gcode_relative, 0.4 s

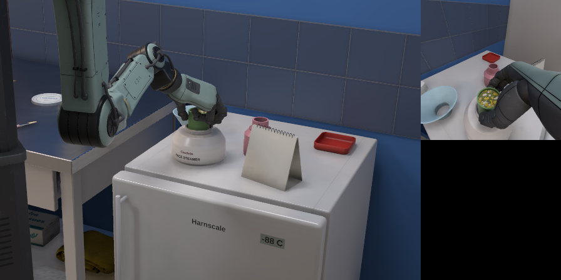R 494 327 117, 27 47 -84, 87 -50 0, 52, tips 20 20 149, 31 90 150, 8 91 150, -13 48 80. Base. Camera -296 -1174 731, 45 81 -37, 88 -47 3

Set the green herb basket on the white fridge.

G91 G1 X0.1 Y0.1 Z14.2 A0.0 B0.0 C0.0 S34.7
M100 (thumb) 0.7 10.0 -1.1
M100 (index) -0.8 -7.3 -0.4
M100 (middle) -0.2 -6.8 -1.1
M100 (ring) 0.0 0.1 -4.6
